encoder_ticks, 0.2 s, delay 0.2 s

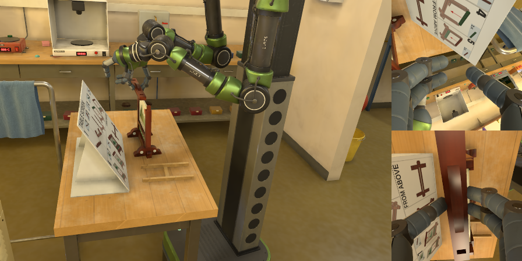R joints -9 -21 138 -8 -79 -168, 362 -192 250, -4 0 -100, -100 7 4, 19, tips 0 -19 144, 12 18 146, -12 18 147. L joints -31 -7 124 4 -45 -150, 479 -82 334, 29 -61 -74, 90 -8 42, 22, tips 0 20 145, 12 -19 146, -12 -19 146. Torso joints 779. Base. Camera 704 1096 721, -39 -81 -45, -91 40 8
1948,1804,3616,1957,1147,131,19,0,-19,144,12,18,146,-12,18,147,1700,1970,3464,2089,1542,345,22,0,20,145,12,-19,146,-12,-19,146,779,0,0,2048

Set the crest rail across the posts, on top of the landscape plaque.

1814,1821,3616,1877,1087,240,5,0,8,131,12,-5,136,-12,-5,136,1700,1970,3464,2089,1542,344,22,0,21,144,12,-18,146,-12,-19,146,779,0,0,2048
